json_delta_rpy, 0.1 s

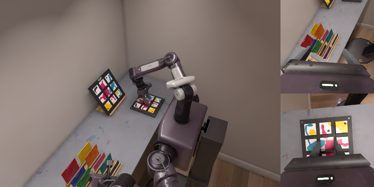R 413 -386 58, -39 0 -92, -1 100 0, 45. L 285 351 286, 49 -47 -73, -86 -40 -32, 110. Base. Camera -65 635 1180, 34 -65 -68, -89 -45 -3

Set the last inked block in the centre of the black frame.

{"right": {"position": {"x": -0.1, "y": 0.2, "z": -2.0}, "grip": 0.32}}
